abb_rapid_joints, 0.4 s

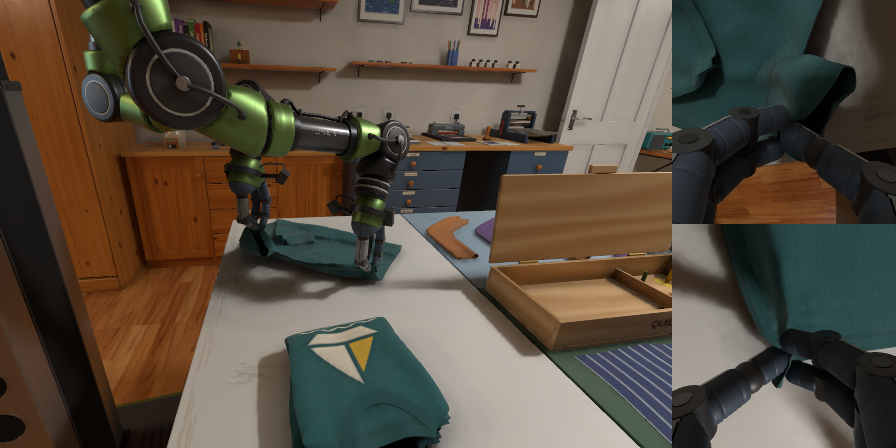R joints -15 18 64 -16 -106 -35, 529 -118 42, 12 14 -98, 65 74 18, 0, tips 0 -7 143, 12 6 145, -12 7 145. L joints -37 -10 106 27 -93 97, 325 16 97, 12 19 -97, -51 -83 -23, 0, tips 0 7 142, 12 -5 144, -12 -6 145. Torso joints 768. Base. Camera 283 -655 362, 29 88 -37, 95 -30 3
T_ROB_R: MoveAbsJ [-14.8,17.8,63.5,-16.4,-106.0,-34.9], vmax, fine, tool0;
T_ROB_R: g_MoveTo 0.0;
T_ROB_R: Set_thumb [0.0,-6.6,142.5];
T_ROB_R: Set_index [11.5,6.5,144.7];
T_ROB_R: Set_middle [-11.5,7.1,144.6];
T_ROB_L: MoveAbsJ [-36.8,-10.0,105.7,26.8,-92.9,97.2], vmax, fine, tool0;
T_ROB_L: g_MoveTo 0.0;
T_ROB_L: Set_thumb [0.0,6.5,142.4];
T_ROB_L: Set_index [11.5,-5.0,144.4];
T_ROB_L: Set_middle [-11.5,-5.9,144.6];
Set_torso [767.9];
Set_base [0.0,0.0,0.0];

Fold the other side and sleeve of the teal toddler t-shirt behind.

T_ROB_R: MoveAbsJ [-15.1,18.5,63.7,-15.4,-105.8,-34.3], vmax, fine, tool0;
T_ROB_R: Set_thumb [0.0,2.1,138.5];
T_ROB_R: Set_index [11.5,-0.3,142.1];
T_ROB_R: Set_middle [-11.5,1.0,142.1];
T_ROB_L: MoveAbsJ [-31.7,-8.7,107.5,25.3,-101.1,87.7], vmax, fine, tool0;
T_ROB_L: Set_thumb [0.0,-1.2,139.0];
T_ROB_L: Set_index [11.5,1.9,141.4];
T_ROB_L: Set_middle [-11.5,0.0,142.2];
